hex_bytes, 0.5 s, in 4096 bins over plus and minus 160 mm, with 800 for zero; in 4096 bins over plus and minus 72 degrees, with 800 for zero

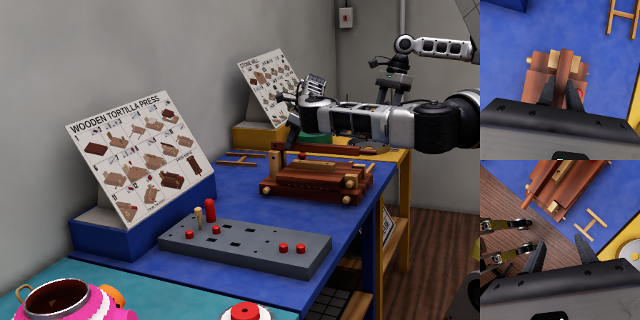R 422 411 1542, -31 94 -14, -41 0 91, 56. L 117 491 1541, -38 90 20, 47 0 88, 22. Base. Camera 643, -3 33 95, 100 9 0

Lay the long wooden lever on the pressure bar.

8008008008008008007DE7BF7FD88B800800800FF2800800800
